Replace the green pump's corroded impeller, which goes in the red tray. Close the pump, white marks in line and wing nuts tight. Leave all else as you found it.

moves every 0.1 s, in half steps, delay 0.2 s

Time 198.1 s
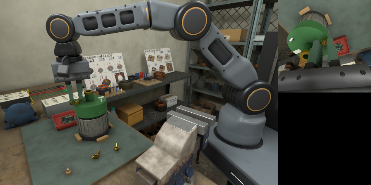C520 R449547363500600500415500448015e534494368

R501502497500386500500
R501502497501384502500
R501502497501384502500
R501506497502384499500
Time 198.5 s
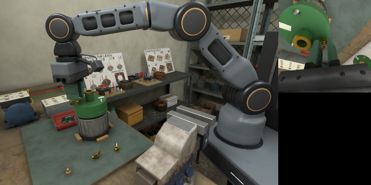C520 R449547363500600500497500400015e534494368

R499512498502400499500
R499512498500482500500
R501510497500570500500
R501506497500610500500
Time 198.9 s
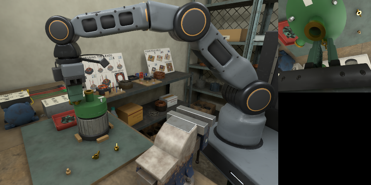C520 R449548363501600500556500417015e533494368

R501502497500616500500
R501502497500616500500
R501502497500616500500
R501502497500616500500
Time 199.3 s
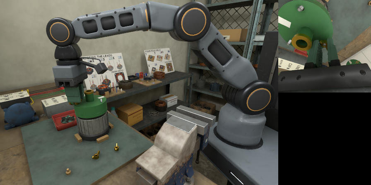C520 R449549363500600500469500405015e533494368

R499502496500616500500
R499502496500616500500
R499502496500616500500
R501502497500616500500
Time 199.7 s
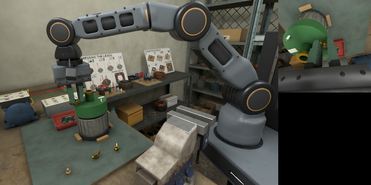C520 R449549363500600501411500454015e534494368

R499502498500616500500
R499500498500616500500
R499500498500616500500
R499502498500616500500
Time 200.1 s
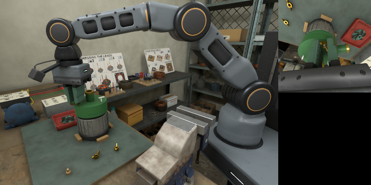C520 R449549363501600501408500539015e533494368

R499500498500600500500
R501494497500518500500
R501486497501430502500
R501488497501392502500
